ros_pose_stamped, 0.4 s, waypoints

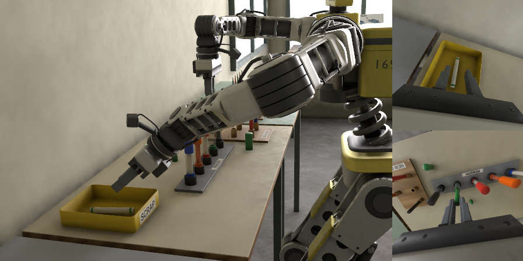R 388 -61 184, 1 0 -100, 3 100 0, 12. L 498 350 83, 75 5 -66, 7 -100 0, 35. Base. Camera 73 1201 464, 27 -92 -28, -96 -26 -5
right_pose: {position: {x: 0.3885, y: -0.0607, z: 0.1841}, orientation: {x: 0.015, y: 1.000, z: 0.001, w: 0.003}}
right_gripper: {position: 0.0117}
left_pose: {position: {x: 0.4979, y: 0.3495, z: 0.0834}, orientation: {x: -0.910, y: -0.033, z: -0.413, w: 0.014}}
left_gripper: {position: 0.0346}
base: {forward: 0.0000, left: 0.0000, turn_left: 0.000}

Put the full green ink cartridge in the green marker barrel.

right_pose: {position: {x: 0.3883, y: -0.0615, z: 0.1337}, orientation: {x: 0.015, y: 1.000, z: 0.000, w: 0.000}}
right_gripper: {position: 0.0000}
left_pose: {position: {x: 0.4996, y: 0.3347, z: 0.1215}, orientation: {x: -0.915, y: -0.073, z: -0.396, w: -0.004}}
left_gripper: {position: 0.0406}
